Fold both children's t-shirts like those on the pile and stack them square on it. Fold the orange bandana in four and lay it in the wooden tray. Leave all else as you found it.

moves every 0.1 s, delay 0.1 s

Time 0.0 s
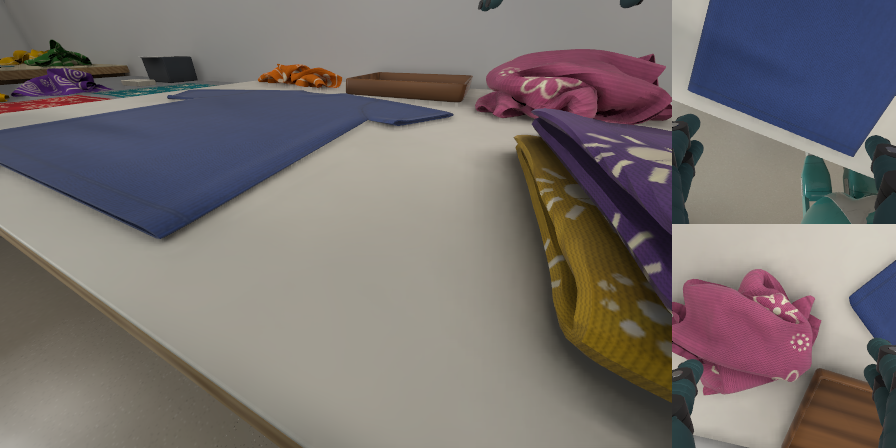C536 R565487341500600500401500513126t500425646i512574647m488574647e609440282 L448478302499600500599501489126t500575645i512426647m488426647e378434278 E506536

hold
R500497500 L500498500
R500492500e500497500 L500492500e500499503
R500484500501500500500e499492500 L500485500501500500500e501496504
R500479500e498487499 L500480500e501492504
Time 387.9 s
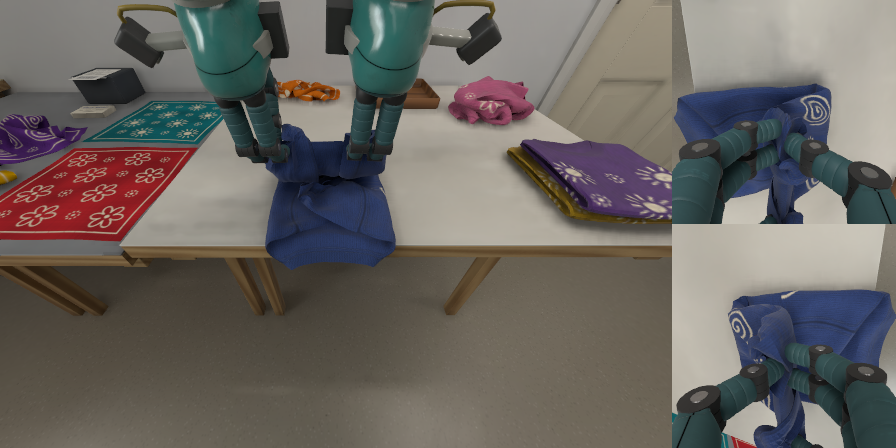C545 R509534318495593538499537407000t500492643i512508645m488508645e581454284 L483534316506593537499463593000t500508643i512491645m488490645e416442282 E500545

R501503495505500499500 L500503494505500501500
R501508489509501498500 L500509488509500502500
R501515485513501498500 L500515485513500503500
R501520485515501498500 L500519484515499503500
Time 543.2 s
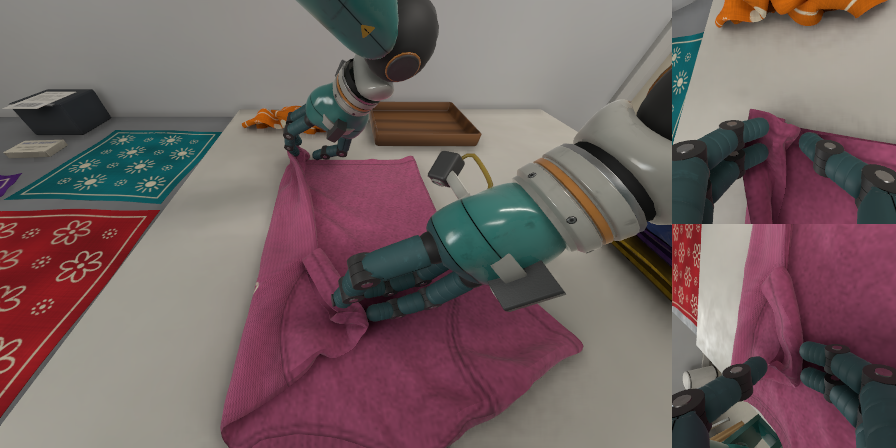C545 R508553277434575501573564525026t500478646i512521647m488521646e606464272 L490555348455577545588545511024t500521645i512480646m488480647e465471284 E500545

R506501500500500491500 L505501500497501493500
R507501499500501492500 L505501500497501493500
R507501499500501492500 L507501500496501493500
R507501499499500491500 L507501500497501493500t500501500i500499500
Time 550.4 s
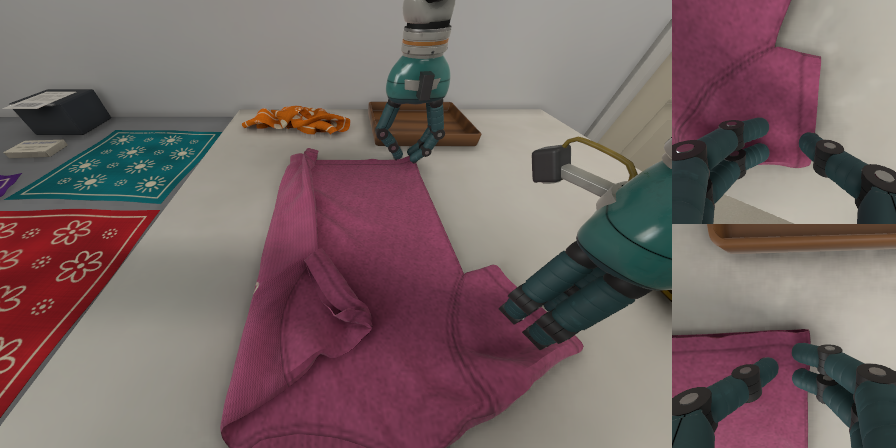C545 R533554348504600500600496499014t500484644i512516646m488516646e563468287 L550554271497600499590503543023t500521645i512480646m488481647e483465277 E500545

R500507500 L500508501
R500508500 L501508501
R500508499 L501507500
R500506499 L500506500
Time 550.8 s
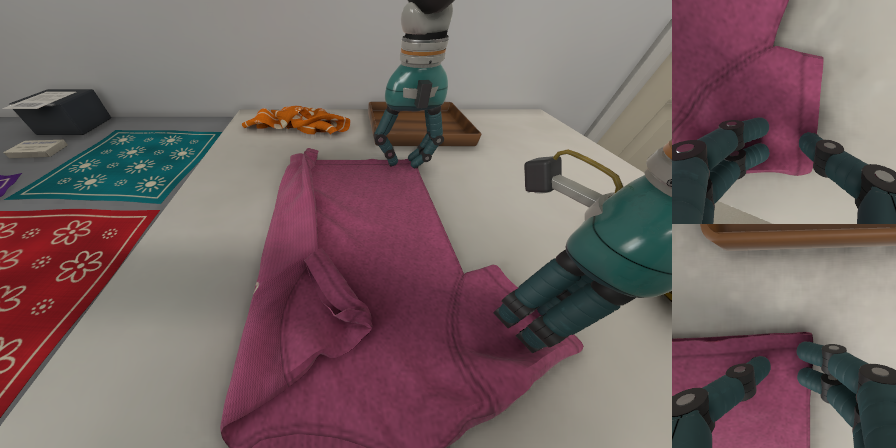C545 R533557348504600500600496499021t500480646i512518646m488518646e562470287 L550557271497600499590503543023t500521645i512480646m488481647e483467276 E500545

R500505499 L500504500
hold
R501504500
hold
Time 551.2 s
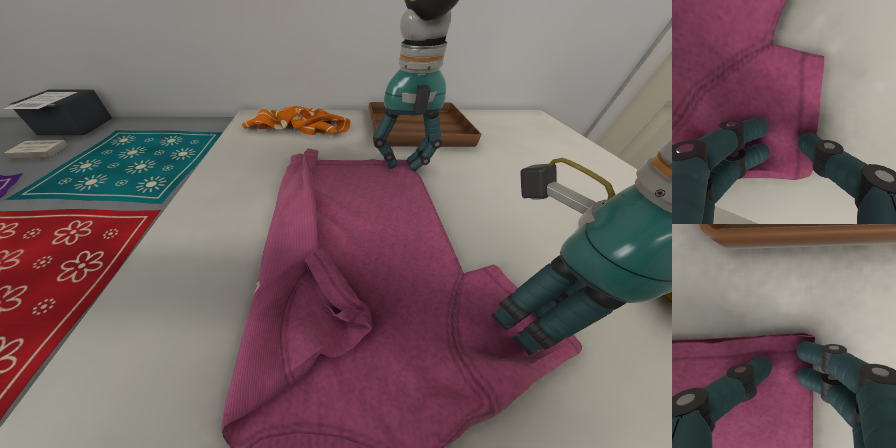C545 R533558348504600500600496499020t500482645i512518646m488518646e562471287 L550558271498600499590503543023t500520645i512480646m488481647e483468276 E500545

Lm500499500
Rt500498501 Lt500501501
Rt500501500i500498500m500499500 Lt500498500i500502500m500502500
R501504500t500506498i500494498m500495498 Lt500493498i500506498m500506498
R500504500t500511496i500491497m500491497 L498503499t500488496i500510497m500510497
Rt500512496i500490497m500490497 Lt500488496i500510497m500510497
R500502499 Lt500491497i500508498m500508498
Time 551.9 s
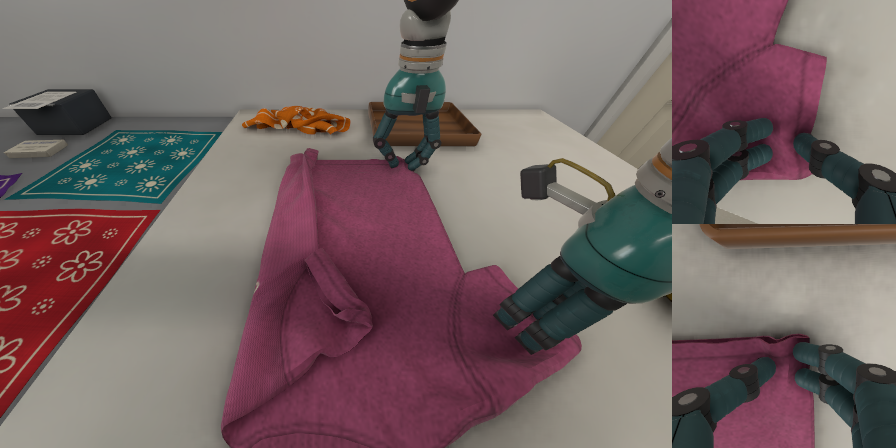C545 R533559348504600500600496499007t500489642i512512644m488513644e561471287 L550558271498600499590503543008t500512642i512486645m488487644e483468276 E500545

R499501499t500506499i500495499m500495499 L499500500t500494498i500506499m500506499
R499501500t500505499i500495499m500495499 L499500500t500495499i500505499m500505499
R499501500 L499500500m500504499
R499502500t500505498i500495499m500494499 L498501500t500495499i500504499m500505499
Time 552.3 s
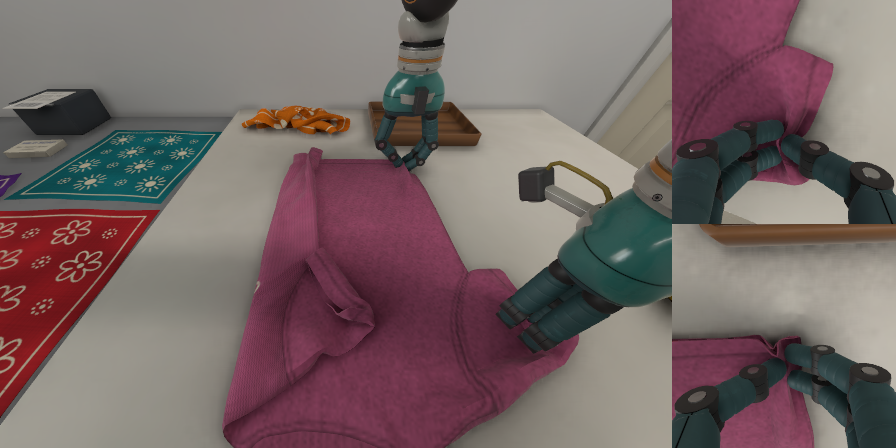C545 R532559348504600500600496499000t500493642i512509644m488509644e561471287 L549558271497600499590503543000t500506641i512492644m488492644e483468276 E500545

R498502500t500506498
Ri500494498 L499501500i500505499m500505499
R498502500m500494498 L499501499t500494498m500506499
Rt500507497m500493498 Lm500506498
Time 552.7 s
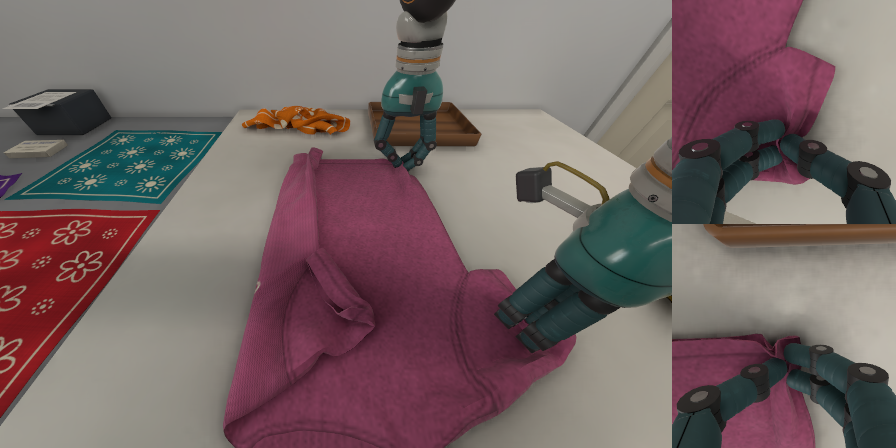C545 R532559348505600500600495499000t500494642i512508644m488509645e560471287 L549558271497600499590503543000t500506642i512493644m488493644e483468277 E500545

L498501500i500505498m500506498
R499502499 Lt500493497i500506498m500506498
R498502499i500493498 L498502499
hold
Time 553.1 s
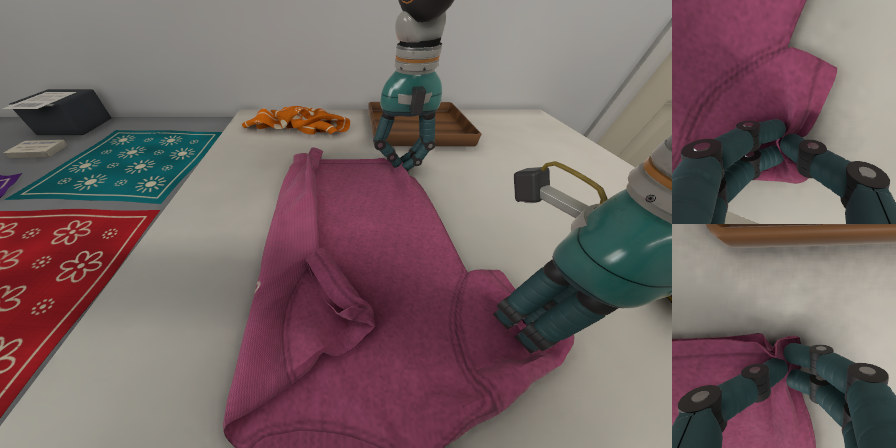C545 R532559348505600500600495499000t500494642i512508644m488508645e560471287 L548558271497600499590503543000t500506642i512493644m488493645e482468277 E500545

Lm500506498
R499503500 Lt500492497
Li500506498
hold
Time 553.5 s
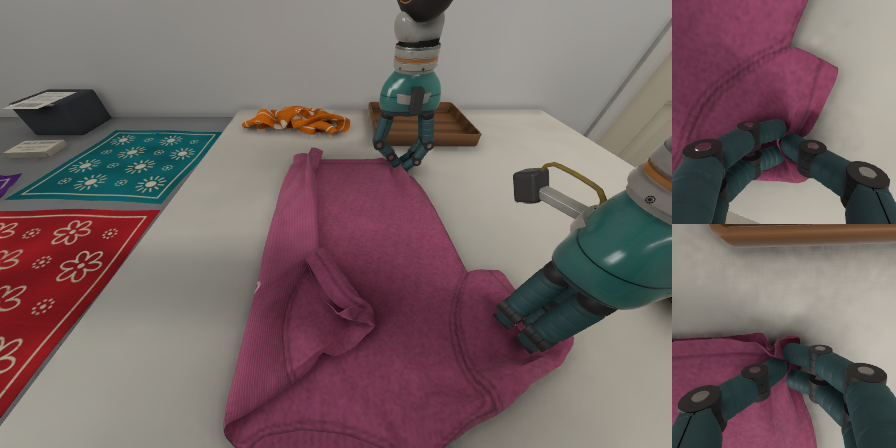C545 R531559348505600500600495499000t500494642i512508645m488508645e560471287 L548558270498600499590503543000t500506643i512493645m488494645e482468277 E500545

R499501500m500493497 L499500500m500507497
R499499500 L498497500i500507497
R499495500 L498493500t500492496
R499491500 L498490499
R499490500 L498489499
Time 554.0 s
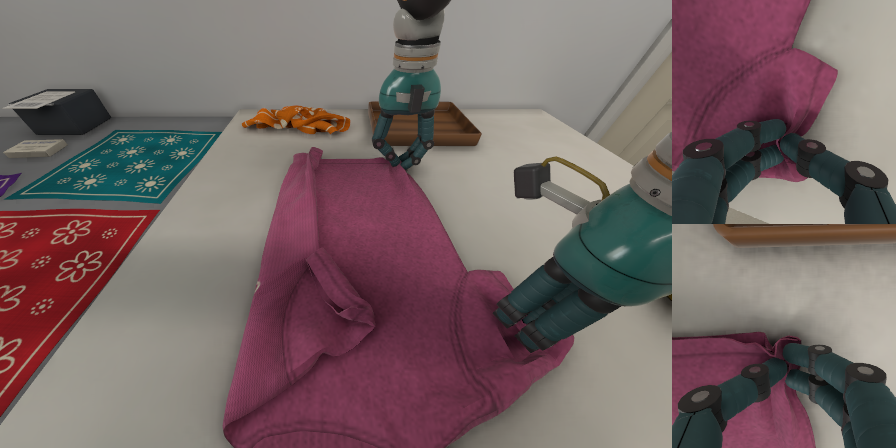C545 R531557348505600500600495499000t500494642i512507645m488508645e560469287 L547556270497600499590503543000t500506643i512493645m488493645e481465278 E500545

R499493499 L498491499
R499496499 L499494499
hold
hold
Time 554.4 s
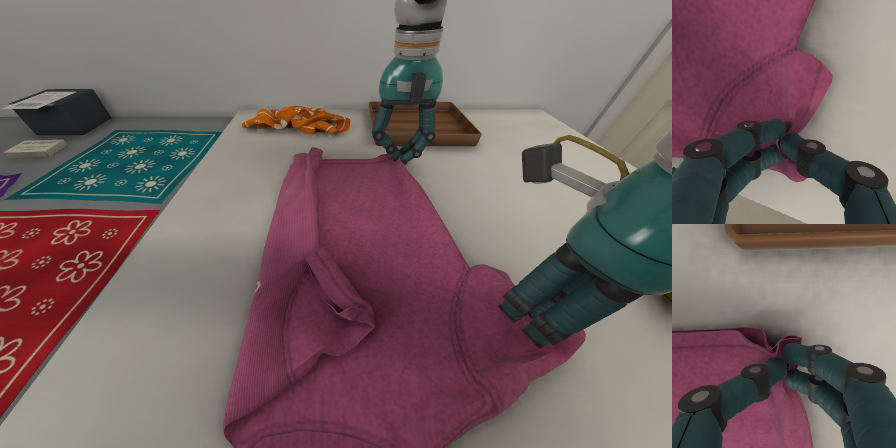C545 R530554348505600500600495499000t500494642i512507645m488507645e561468287 L547553270497600499590503543000t500506643i512493645m488493645e480463278 E500545

hold
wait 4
R499499500501500499500 L498496499500501498500
R498497499503500498500 L496491499500503496500
R498496499504500498500e501487501 L495489500500503494500
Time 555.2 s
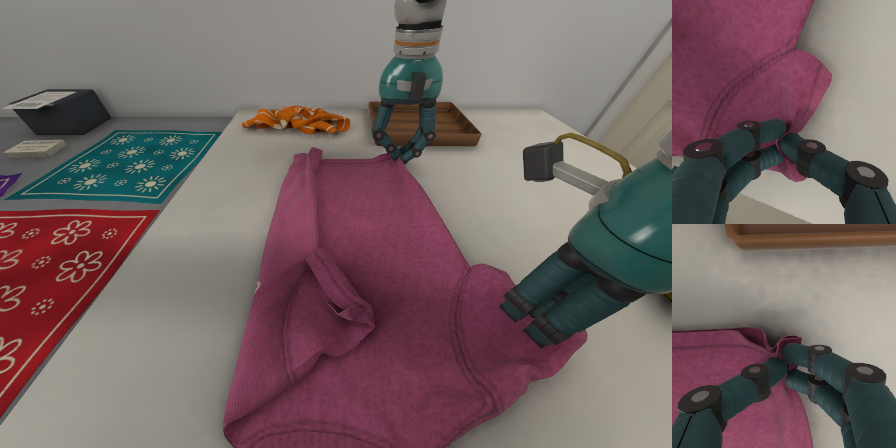C545 R530554348505600500600495499000t500494642i512507645m488507645e561468287 L546552270498600499591502542000t500506643i512493645m488493645e479463279 E500545

R498496499504500497500 L494489500500503494500
R498496500504500497500 L494489500500503494500
R498496500505500497500 L493489500501503494500
R498496499505500497500 L491489499501504493500
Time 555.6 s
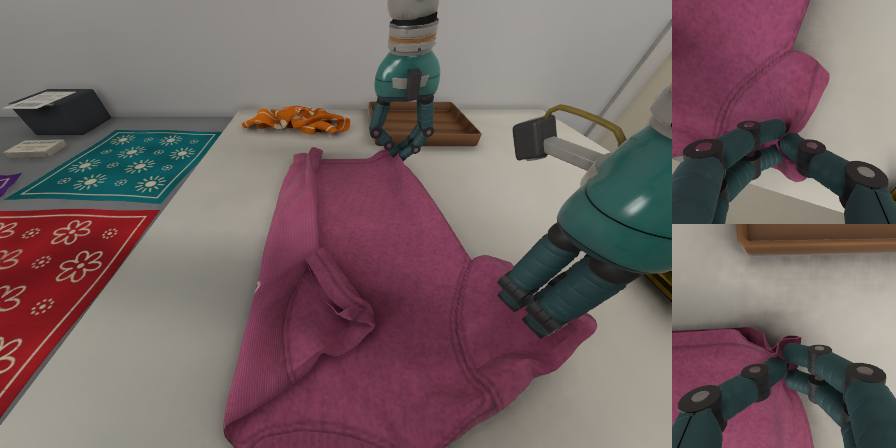C545 R529552348509599507600491499000t500494642i512507645m488507645e561462287 L544547270507600499592493538000t500506643i512493645m488493645e472459282 E500545

R496495499505500496500 L489489499500504492500
R495495499505500495500 L486489500501506492500
R494495500505500494500 L483489501502508492500
R494495500505500493500 L479489500502509491500e465489505
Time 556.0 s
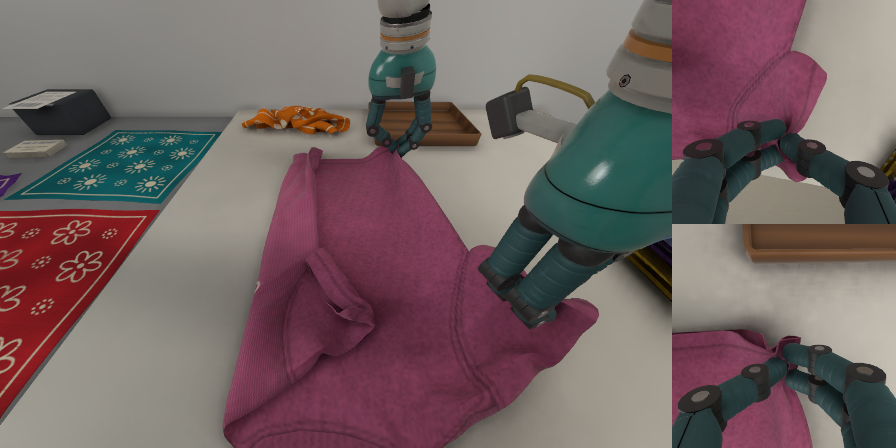C545 R528550347515598515599485498000t500494642i512507645m488507645e560458287 L540542270519598500593482531000t500506643i512493645m488493645e461455286 E500545

R493495499505500493500 L475490499502510490500
R492495499505500493500 L472490500503511490500
R492497500505500492500 L471493500503511490500
R491498500506500492500 L471496500503510490500
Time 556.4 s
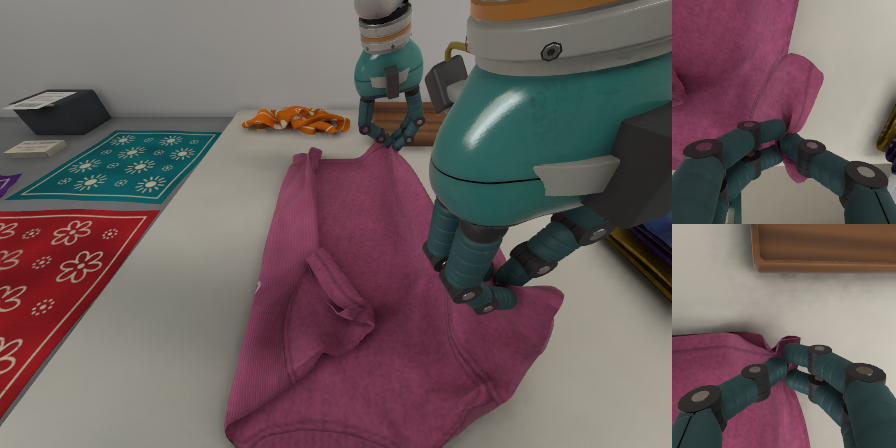C545 R525548348527594523596473496000t500494642i512507645m488507645e551455286 L528536270536593500593465513000t500506643i512493645m488494645e438451287 E500545

R491499499506500492500 L472500500504510489500
R491501499506500492500 L473504500505510488500
R491503500507500492500 L473507500505509488500e454513490
R491503500507500492500 L474509500505508489500e457513487
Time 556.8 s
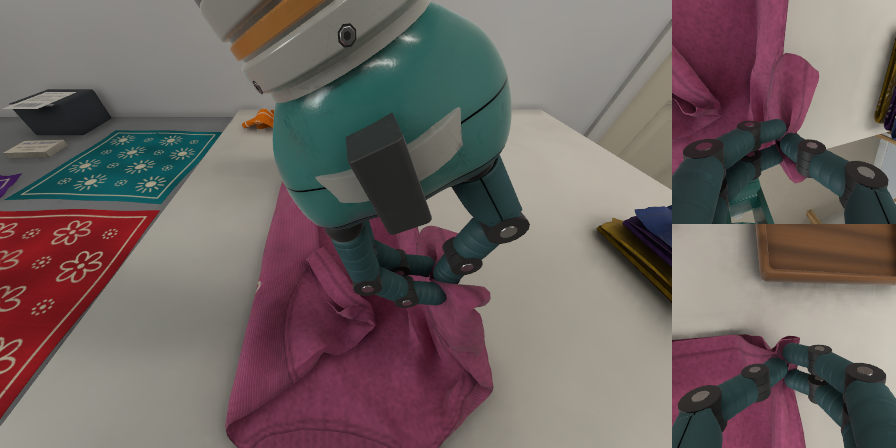C545 R521547348538587531592462493000t500494642i512507645m488507645e542456285 L516537271552586500586448497000t500506643i512493645m488494645e416456284 E500545

R491503500506500492500 L475510500505508489500e459514485
R491503500506500493500 L477510501505507490500e463512483
R492506499505500494500 L479511500504506491500e469512484
R493503500505500494500e489514496 L481510500504505491500e474510485
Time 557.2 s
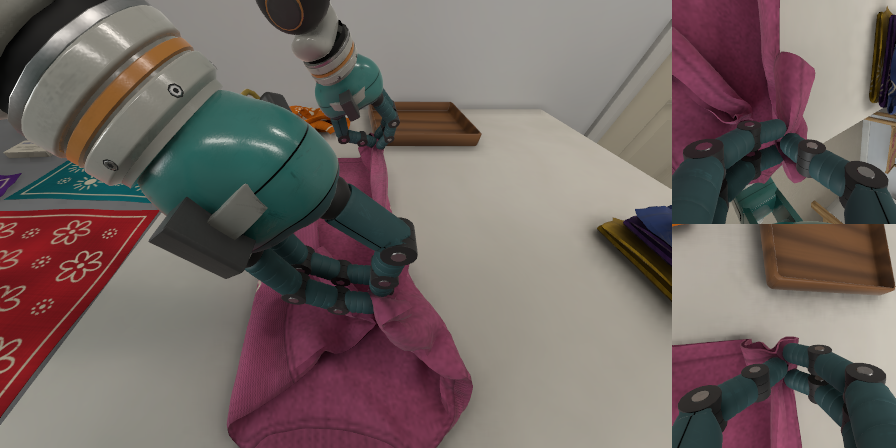C545 R517549348547579539587453489000t500494642i512507645m488507645e533460283 L506540271565576499575436483000t500506643i512493645m488494645e400462277 E500545

R494506499504500495500e492517498 L483512500503504493500
R494506500504500496500 L485512500503503494500
R495506501504500496500 L486511500503503494500
R495507500503500496500 L487512499503503495500
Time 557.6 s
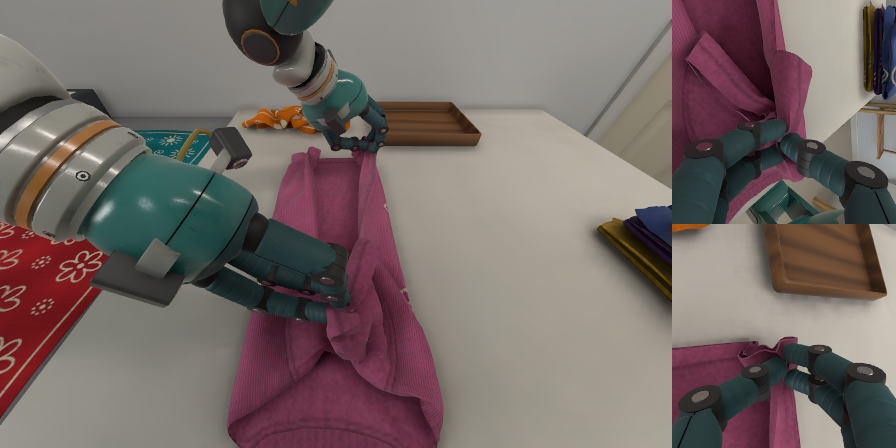C545 R515550348553573543584448486000t500494642i512507645m488507645e530465282 L500545272572569499567430476000t500506643i512493645m488494645e393465273 E500545

R495506500503500496500 L489512500503502495500
R496507500503500497500e495515496 L490512500502502495500
R497506500503500497500i500493497e498514497 L490511500502502496500
L494506500
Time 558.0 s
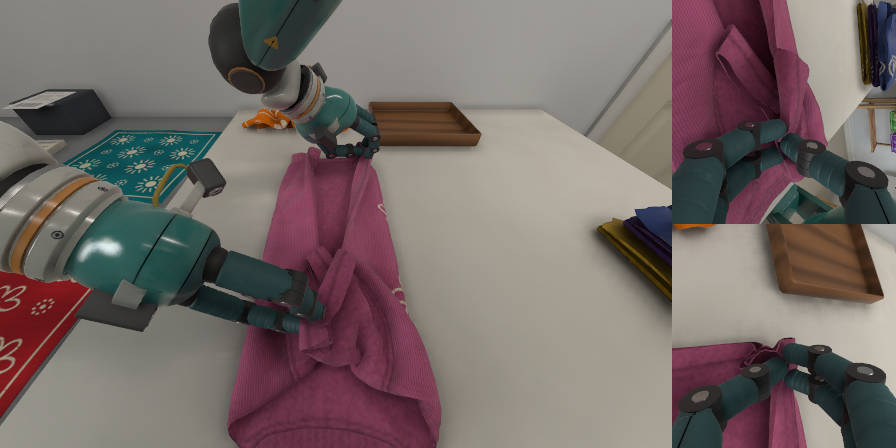C545 R513553348557568546581444483000t500494642i512507645m488507645e526471280 L495550272578563499560425471000t500506643i512493645m488494645e389469269 E500545

R499501500
hold
hold
hold
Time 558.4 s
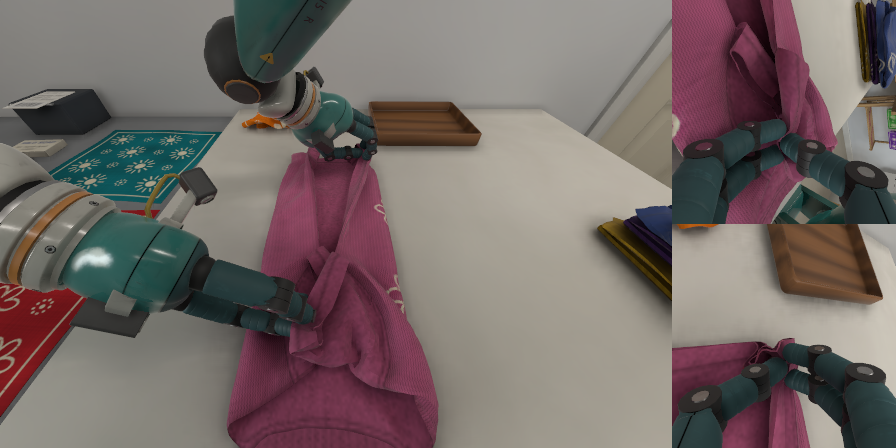C545 R512554348558566547580443483000t500494642i512507645m488507645e525473279 L493551272579562499559425470000t500506643i512493645m488494645e387470268 E500545

hold
L500500501
hold
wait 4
R500500500499500502500t500505498i500495498m500495498 Lt500493497i500506498m500506498
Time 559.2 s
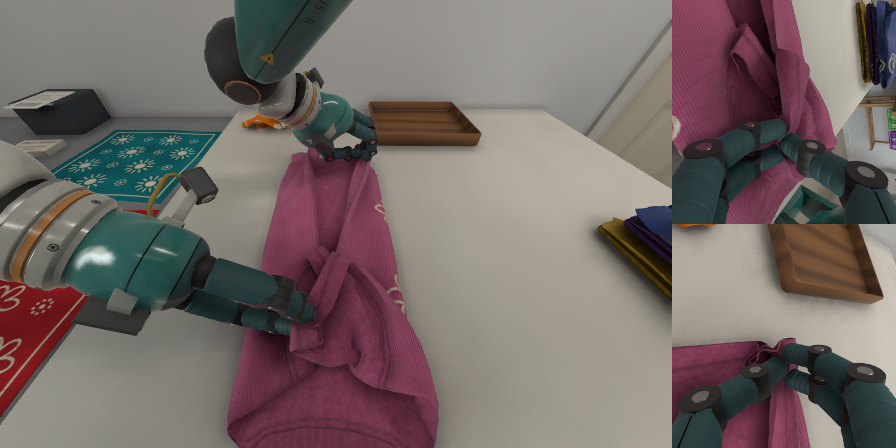C545 R512554348558566547580443483000t500494642i512507645m488507645e525473279 L493551272579562499559425470000t500506643i512493645m488494645e388470268 E500545

R500501500499499503500t500504499i500496499m500496499 L500499500500500502500t500499500i500501500m500501500
R500501500499499503500t500501500i500498499m500498500 L500499500499500503500t500506502i500495501m500495501
R500501500498500503500t500495502i500504501m500504501 L500500499499500502500t500509502i500493501m500492501
R500501501498500504500t500490502i500508501m500508501 L499500500500500502500t500512502i500490501m500489501
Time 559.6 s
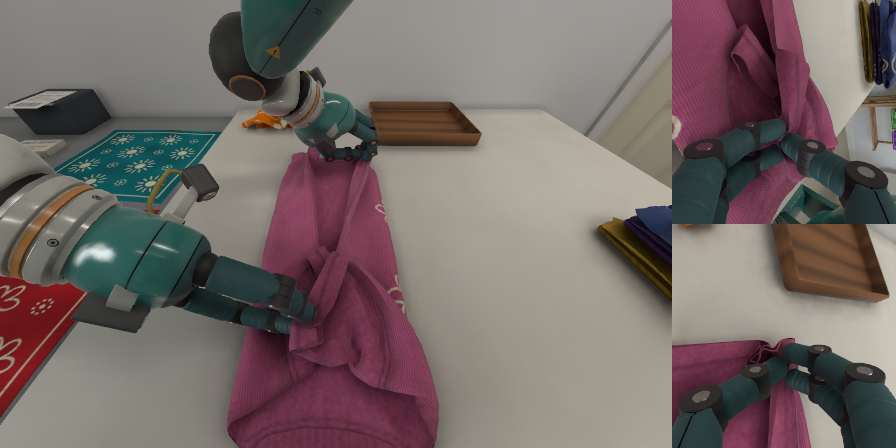C545 R512554348555569547582446484000t500493643i512508645m488508645e527471280 L493551272577564498561426470000t500509644i512491646m488492646e389468269 E500545

R500501501498499504500t500491502m500507501 L499500500500499503500t500507501i500494501m500494501
R500500500499499503500t500490501i500508501m500508501 L499500500t500507500i500493500m500494500
R499501500499500503500t500495501 L498500500499500502500t500504500i500496500m500496500
R499501500498500504500t500495500i500505500m500505500 L498499500499500504500t500504500i500495500m500495500
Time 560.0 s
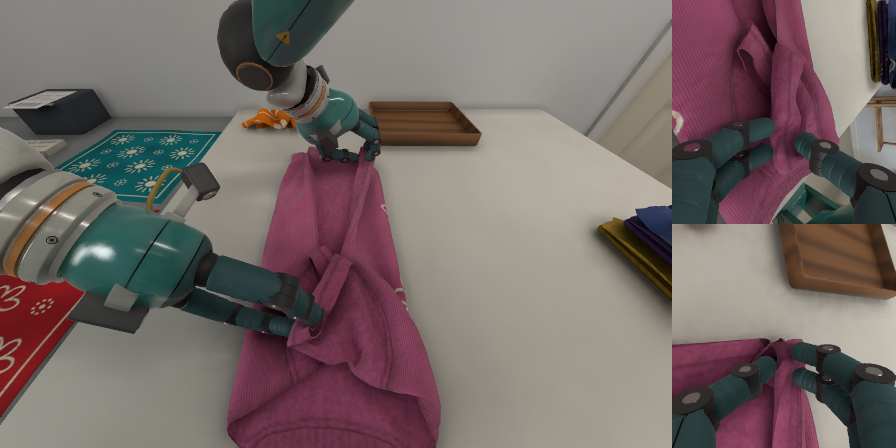C545 R512555348551573545585450486016t500483645i512516647m488516646e530469282 L493551272575566499563428471019t500519645i512483646m488483646e389466270 E500545

R499501500497499505500 L499499500500500505500
R499501500497499506500t500497500 L498500500500499506500m500498500
R498502500496499507500 L497500500500499507500
R496501500496499508500 L497500500499500507500
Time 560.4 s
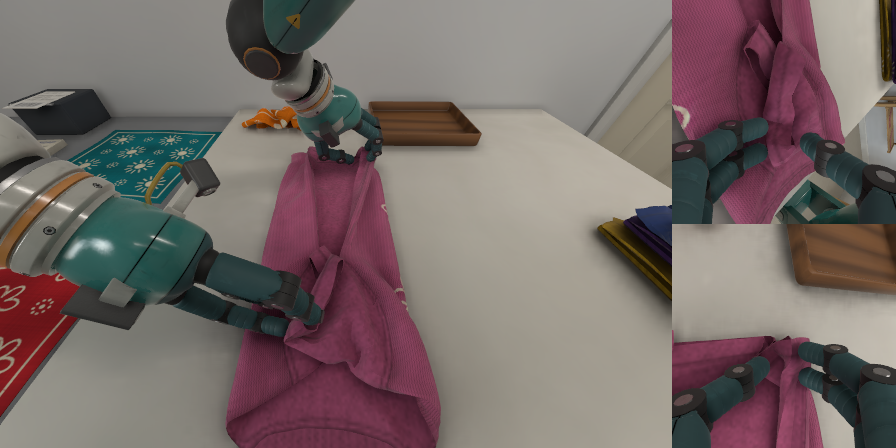C545 R512555348545578543589455488023t500480645i512520646m488519646e533468283 L492551272570571499568433472025t500522645i512479646m488479647e391464271 E500545

R496501500496499508500 L496500500499499507500
R495501500496499508500 L496500500500499507500
R494501500496499508500 L495501499500500508500
R492501500497499508500 L495501499500500508500
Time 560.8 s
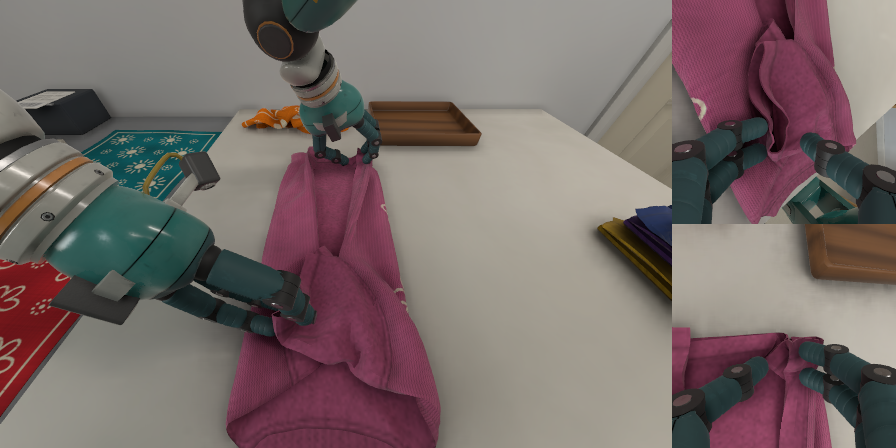C545 R509556348535585539594466492024t500479645i512520646m488520646e537466284 L490551272562578499575440473026t500522645i512479646m488479646e394460273 E500545

R492501501497499508500 L495501500499499507500e511488506
R491502500496499508500 L494502500499499507500e511487506
R491501500496499508500 L493502500500499508500
R490501500496499507500 L493502500500500508500
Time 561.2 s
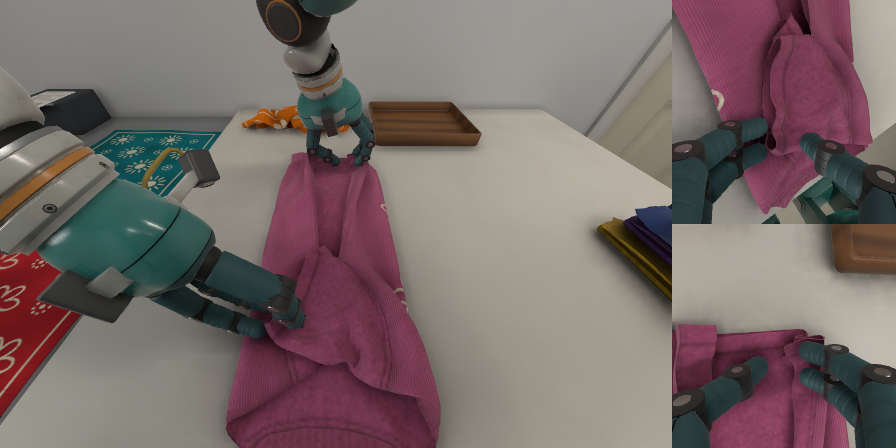C545 R506556348523591535597477495024t500479645i512520646m488520646e541466285 L487552271553585499582449474026t500522645i512479646m488479646e398455276 E500545

R490501500497500507500 L493501499499500507500
R494501500498500505500
L498500500500500502500
hold
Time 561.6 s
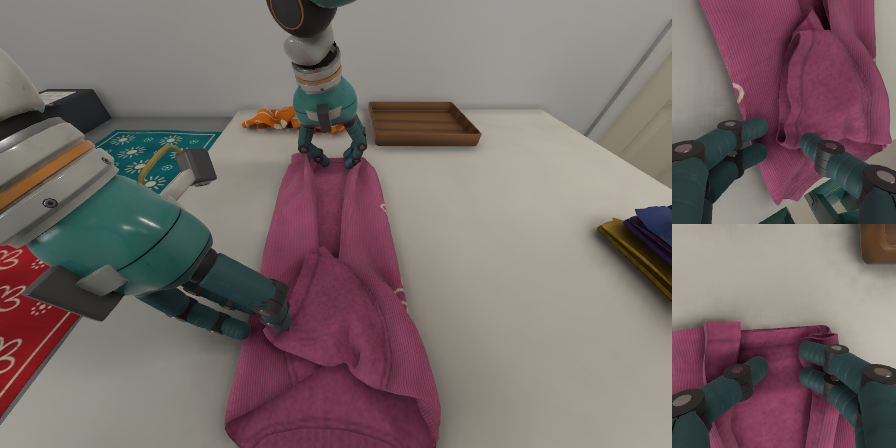C545 R502557348514594531599486497024t500479645i512520646m488520646e543467285 L484553271545590499586457474026t500522645i512479646m488479646e401452277 E500545

hold
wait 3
R500499500
hold
hold
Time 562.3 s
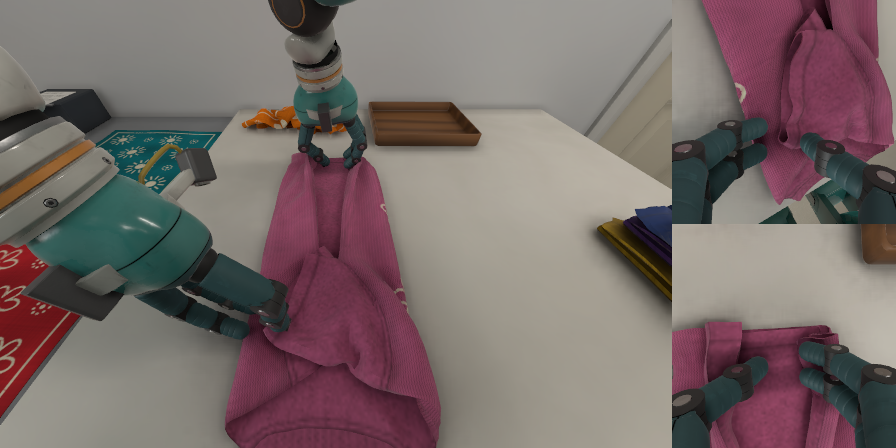C545 R502557348514594531599486497024t500479645i512520646m488520646e543467285 L484553271544590499587458474026t500522645i512479646m488479646e402451277 E500545

hold
R500495500499501501500 L500495500500498501500
R500490500499503502500 L499490500499497502500
R500488500499503503500 L499488501499497503500
R501489499498503503500 L499488502499496503500
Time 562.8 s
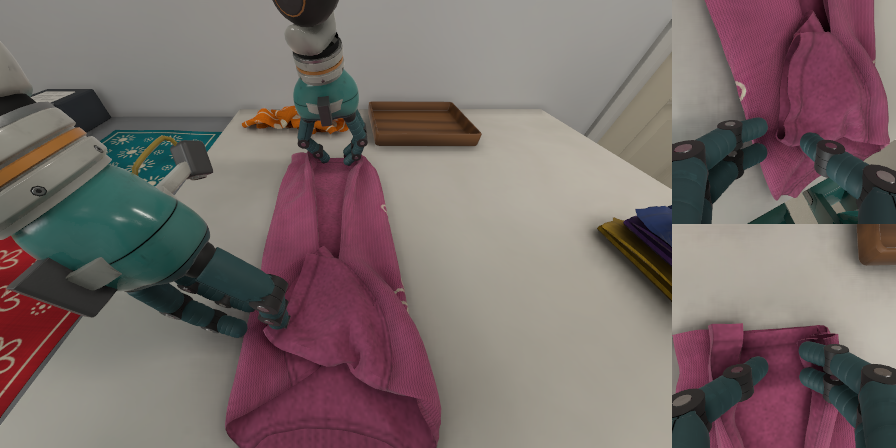C545 R502554348513595530599488495024t500479645i512520646m488520646e544466286 L484551271542591500588459476026t500522645i512479646m488479646e402449277 E500545

R501489500498504503500 L499487503498496503500
R501489500498504503500 L498488504498496504500e509480500
R501490500498504504500 L499489504498496504500
R501491500498505504500 L499489504498496504500
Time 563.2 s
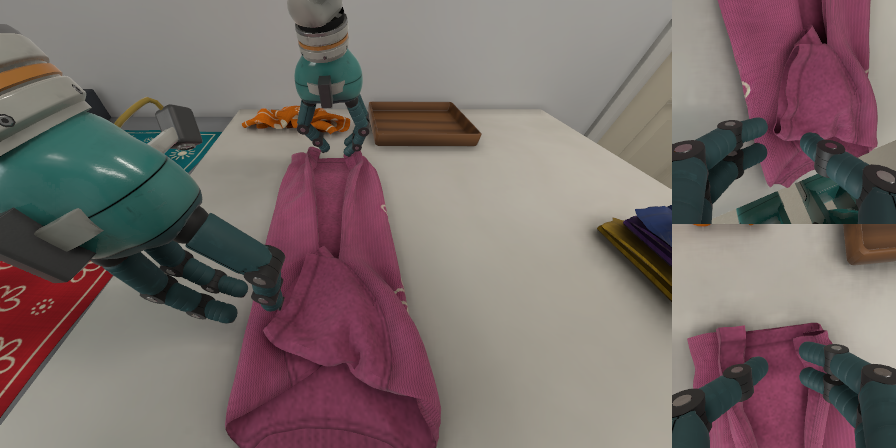C545 R502549347509596526599493489024t500479645i512520646m488520646e547462286 L483545272537593500592464483026t500522645i512479646m488479646e405440277 E500545

R501493500498506503500 L499490505498496504500
R501495499498508503500 L499492506498495504500
R503496499498510504500 L499494507498491503500
R505496499498511504500i500501500m500501500 L500495510498487502500
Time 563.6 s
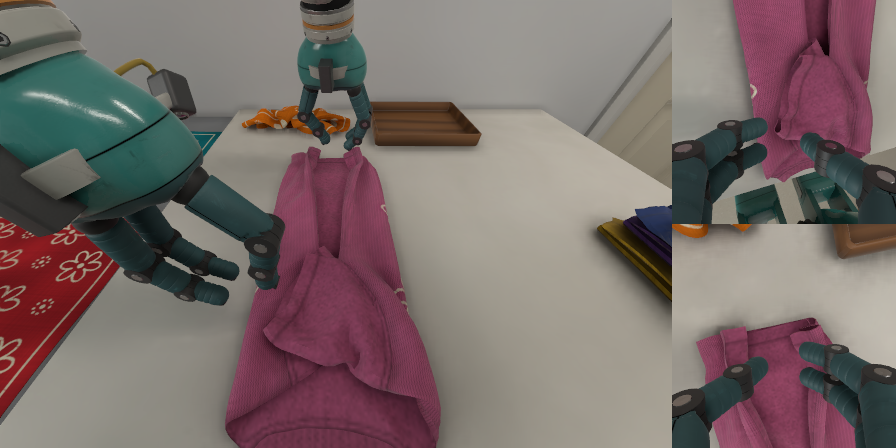C545 R502546347507597523598498480024t500479645i512520646m488520646e548461287 L482541274532595499594469490026t500522645i512479646m488479646e407436276 E500545

R506496499498512503500 L500495513497485502500e504495500
R506496499498512503500 L499495516497485503500
R507496499498513504500 L499496520497484503500
R509496499498513505500 L499496523497483502500
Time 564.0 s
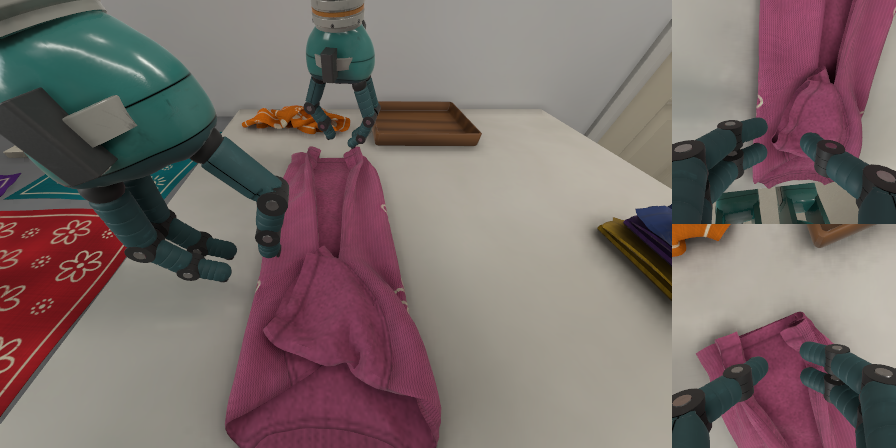C545 R505544347505598518592503461025t500479645i512521646m488521646e552460287 L482539281527596502595473515026t500522645i512479646m488479646e409434276 E500545

R510497498498514504500 L499496527497483502500
R510498498497514504500t500499500 L499496529497483503500
R508498499497514505500 L499497531497482503500e510499504
R508498499497515505500 L500497532497481503500t500501500e511500504
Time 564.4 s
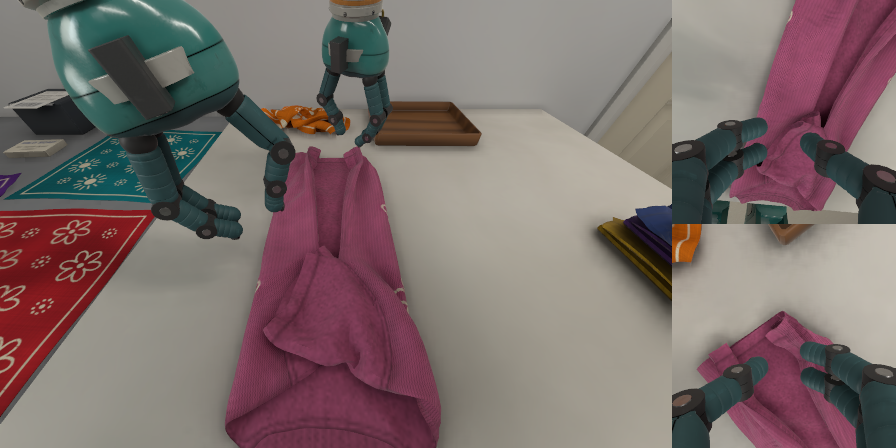C545 R509543346501599514581507442026t500478645i512521646m488521646e557459287 L482537293522597504589478541026t500522645i512479646m488479646e412434278 E500545

R507498499498515504500 L500497532497482503500e511503505
R506498500498514504500 L500498532497482503500e511504506
R504501499497514504500 L499500530496481503500e512505507
R502500500497514503500i500501500m500501500 L500499529497482502500
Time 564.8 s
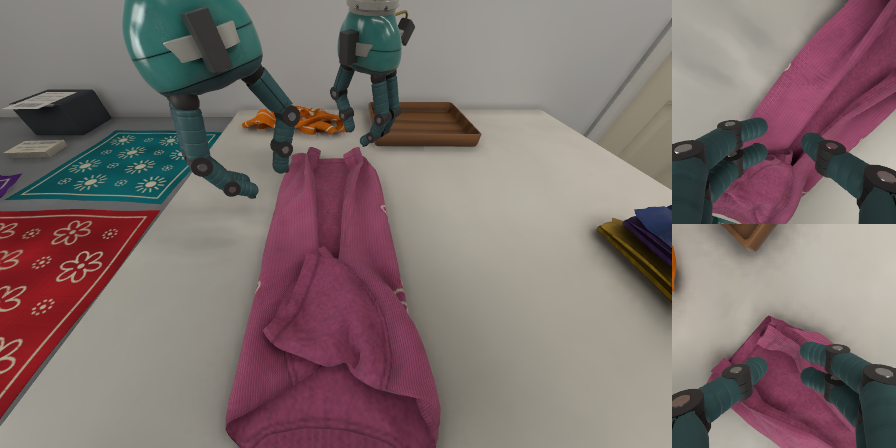C545 R512542345498599511568510427026t500478645i512521646m488521646e560459287 L482536305517598504577484562027t500522645i512479646m488479646e415435279 E500545

R502500501497513501500 L500499527497484502500
R501501500497512501500 L500501524497485502500
R500502500497511501500 L501502523498486501500
R501502501497511501500 L502503523498487501500
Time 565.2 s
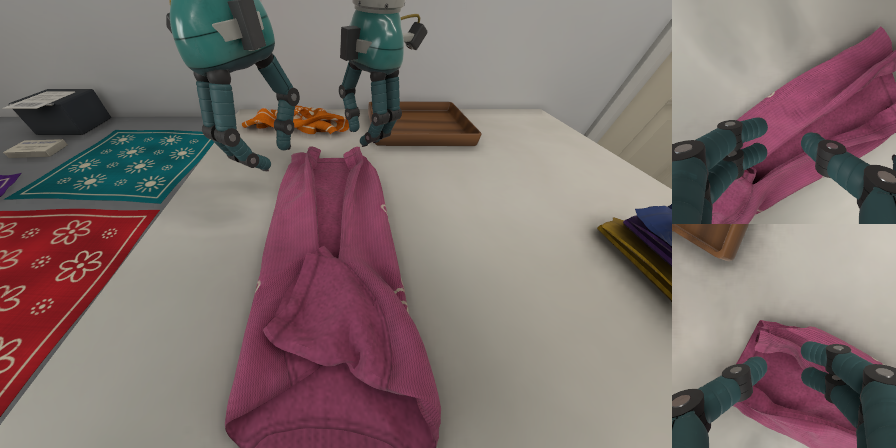C545 R513542345497600507551508414027t500478645i512522647m488522646e560459287 L482536317513599502559491581027t500523645i512479646m488479646e420438282 E500545

R501502501497511501500 L502505522498488502500
R501502501497511500500 L502505521498488501500i500499500m500499500
R501502501497510500500 L503505519499488501500
R501502500497510501500 L502506518499489501500
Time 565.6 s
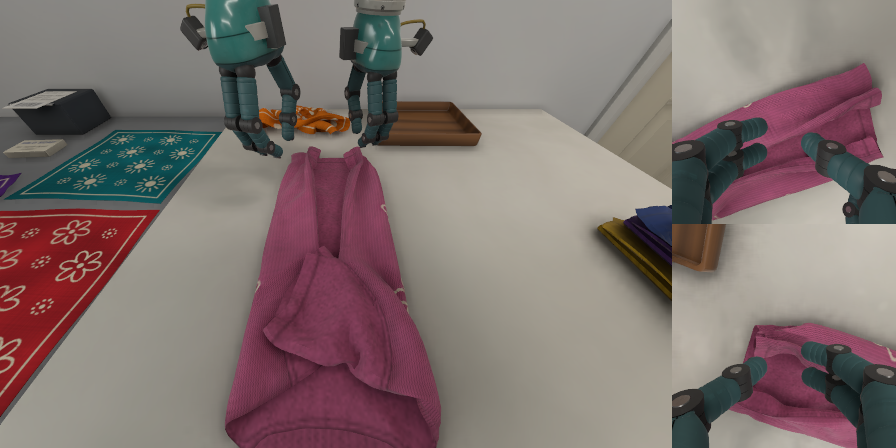C545 R513543345496600503536504407027t500478645i512522647m488522646e558461287 L483538327511599501542495591027t500523645i512479646m488479646e426443285 E500545

R500503501498509501500 L503506518498490501500
R500503501498509501500 L503506517498490501500
R500503501498508501500 L503507515499491501500
R501503501498508500500t500499500 L503506514499491501500
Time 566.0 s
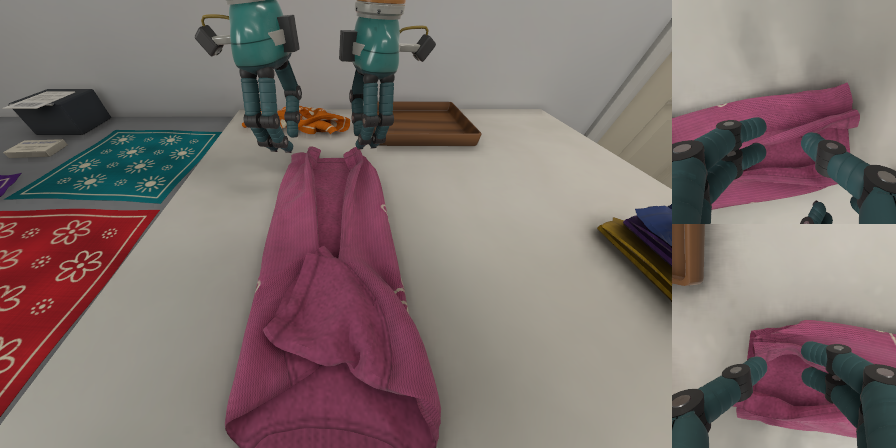C545 R513545346495600500520501402027t500478645i512522647m488522646e556464287 L485541335509600499525499597028t500523645i512478647m488478647e434450287 E500545

R500503500498508500500 L503506514499492501500
R500503501498507501500 L503506514499492501500
R500503501498506501500 L503507513499492501500
R500503501498506500500 L503507512499493501500
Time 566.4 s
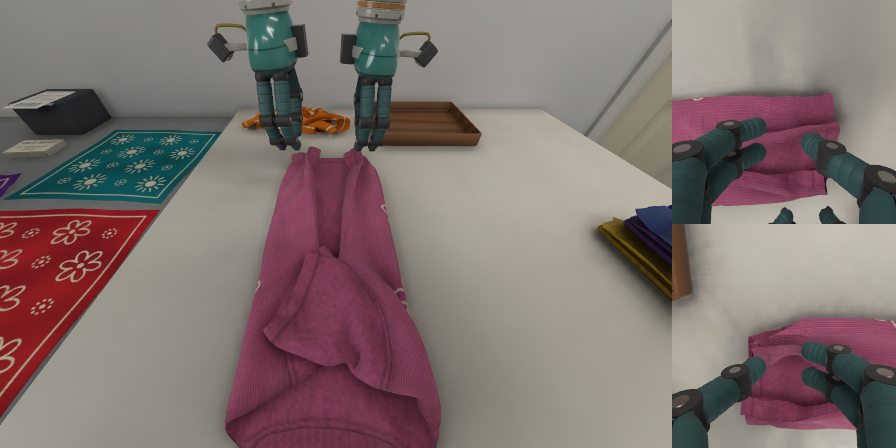C545 R513546346494600498510498401028t500477645i512522647m488522646e555466287 L486543341508600498514501599028t500523645i512478647m488478647e439455288 E500545

R500503501499506500500 L503505511499493501500
R500503501499506500500 L503505510499494500500
R501502501499504500500 L502503506500496500500
hold
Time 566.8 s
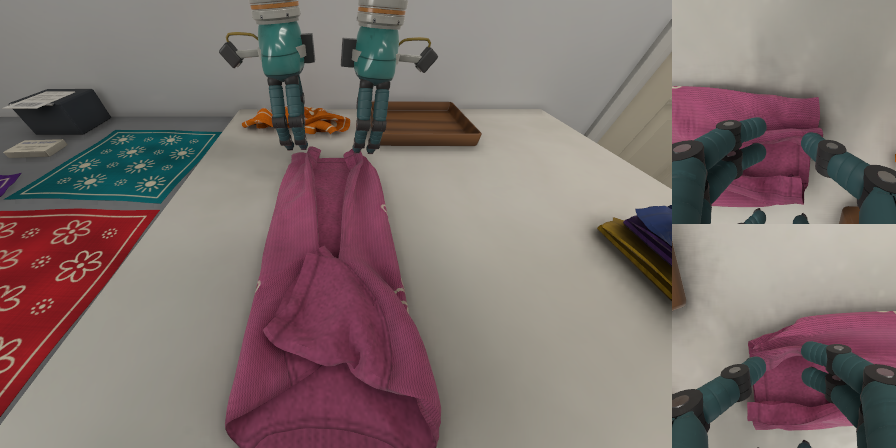C545 R513547346493600496501496400028t500477645i512522647m488522646e553468287 L487546346507600496503503600028t500523645i512478647m488478647e445462288 E500545

hold
hold
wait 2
L500501500
L500503500
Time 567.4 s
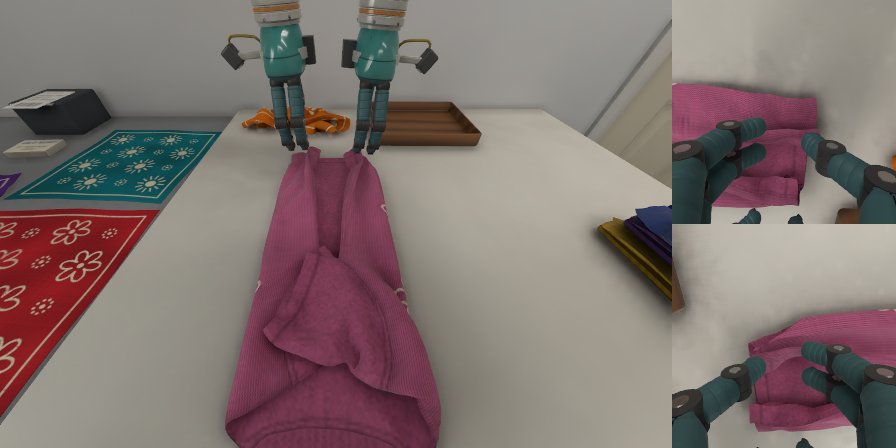C545 R513547346493600495500495400028t500477645i512522647m488522646e553468287 L487546346507600497502503600028t500523645i512478647m488478647e446462288 E500545

hold
hold
hold
R497504500 L498504501
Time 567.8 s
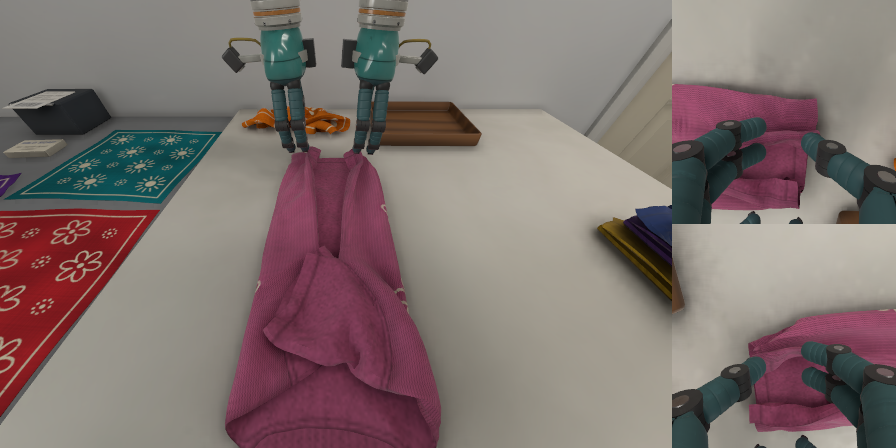C545 R513547346493600496500495400028t500477645i512522647m488522646e553468287 L487547346507600497502503600028t500523645i512478647m488478647e446463288 E500545

R495508501 L497508501t500501500m500499500
R494510501500500501500 L497510501
R495509502 L497509501
R497506500 L498506500499500500500
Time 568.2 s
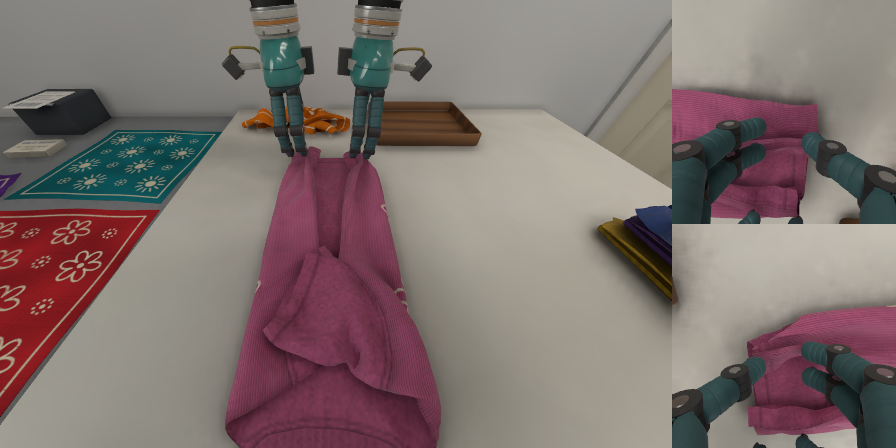C545 R512550347493600496499495400028t500477645i512522647m488522646e550471286 L486550346507600497502503600028t500523645i512478647m488478647e446465288 E500545

R499502500
hold
hold
R499504500 L500504500
